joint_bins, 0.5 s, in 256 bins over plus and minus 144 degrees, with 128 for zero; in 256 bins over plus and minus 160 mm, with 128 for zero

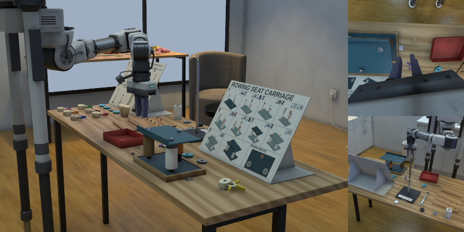R joints -19 97 88 135 84 86 50, 461 -254 166, 0 1 -100, -24 97 1, 22. Torso joints 604. Base. Camera -299 -1731 539, 51 83 -23, 85 -52 0

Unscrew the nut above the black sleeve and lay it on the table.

139 126 128 114 129 130 179 51 128 128 128 128
